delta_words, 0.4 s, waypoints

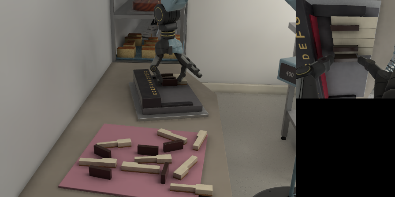R 90 530 1497, 6 100 1, 99 -6 9, 61, tips 0 -42 175, 30 126 155, 0 42 179, -30 123 159. Base. Camera 610, 0 39 92, 100 0 0

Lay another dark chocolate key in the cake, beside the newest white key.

R right 1 down 2 tipaway 0 close 15t500504499i500500500m500495499r500502498 B500500500
